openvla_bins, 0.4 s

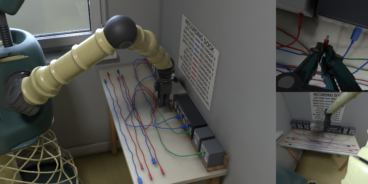R 130 59 1710, -1 81 58, 22 57 -79, 8. Base. Camera 1904, 0 -81 -59

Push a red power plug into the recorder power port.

137 141 148 127 122 124 1 128 128 128
